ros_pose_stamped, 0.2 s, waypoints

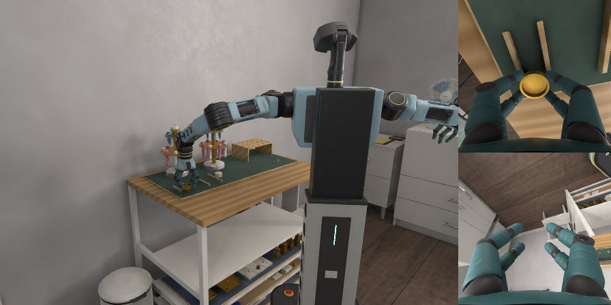R 400 -625 216, 37 18 -91, -45 90 0, 34, tips 18 -25 131, 19 25 131, -19 25 131, -19 -25 131. L 96 623 43, 0 1 -100, 52 -85 -1, 31, tips 19 23 131, 19 -24 131, -19 -24 131, -19 24 131. Base. Camera -1276 296 606, 96 9 -28, 9 -100 0
right_pose: {position: {x: 0.3999, y: -0.6254, z: 0.2159}, orientation: {x: -0.224, y: 0.951, z: 0.046, w: 0.206}}
right_gripper: {position: 0.0338}
right_thumb: {thumb_x: 0.0185, thumb_y: -0.0249, thumb_z: 0.1307}
right_index: {index_x: 0.0186, index_y: 0.0251, index_z: 0.1314}
right_middle: {middle_x: -0.0186, middle_y: 0.0248, middle_z: 0.1310}
right_ring: {ring_x: -0.0186, ring_y: -0.0246, ring_z: 0.1308}
left_pose: {position: {x: 0.0964, y: 0.6228, z: 0.0431}, orientation: {x: -0.963, y: -0.270, z: -0.001, w: 0.004}}
left_gripper: {position: 0.0307}
left_thumb: {thumb_x: 0.0185, thumb_y: 0.0233, thumb_z: 0.1311}
left_index: {index_x: 0.0186, index_y: -0.0235, index_z: 0.1310}
left_middle: {middle_x: -0.0186, middle_y: -0.0242, middle_z: 0.1309}
left_ring: {ring_x: -0.0186, ring_y: 0.0238, ring_z: 0.1310}
base: {forward: 0.0000, left: 0.0000, turn_left: 0.000}

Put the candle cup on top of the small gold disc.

right_pose: {position: {x: 0.4008, y: -0.6260, z: 0.2152}, orientation: {x: -0.223, y: 0.951, z: 0.048, w: 0.209}}
right_gripper: {position: 0.0334}
right_thumb: {thumb_x: 0.0185, thumb_y: -0.0250, thumb_z: 0.1307}
right_index: {index_x: 0.0186, index_y: 0.0247, index_z: 0.1312}
right_middle: {middle_x: -0.0186, middle_y: 0.0250, middle_z: 0.1308}
right_ring: {ring_x: -0.0186, ring_y: -0.0249, ring_z: 0.1306}
left_pose: {position: {x: 0.0964, y: 0.6229, z: 0.0431}, orientation: {x: -0.964, y: -0.266, z: -0.006, w: 0.002}}
left_gripper: {position: 0.0136}
left_thumb: {thumb_x: 0.0185, thumb_y: 0.0133, thumb_z: 0.1278}
left_index: {index_x: 0.0186, index_y: -0.0093, index_z: 0.1259}
left_middle: {middle_x: -0.0186, middle_y: -0.0090, middle_z: 0.1259}
left_ring: {ring_x: -0.0186, ring_y: 0.0091, ring_z: 0.1259}
base: {forward: 0.0000, left: 0.0000, turn_left: -0.001}
